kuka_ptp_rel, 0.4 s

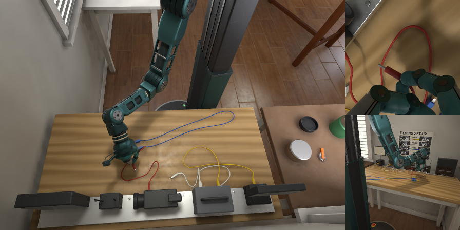R joints -42 19 89 48 -75 125, 355 403 78, -7 29 -95, 14 -94 -30, 13, tips 0 29 106, 6 3 149, -7 4 149. Torso joints 725. Base. Camera 255 649 967, -12 -44 -89, -98 20 3

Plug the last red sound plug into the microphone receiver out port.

PTP_REL {A1 -0.49, A2 7.26, A3 -12.93, A4 -9.77, A5 15.10, A6 9.72}
GRIP(13.5)
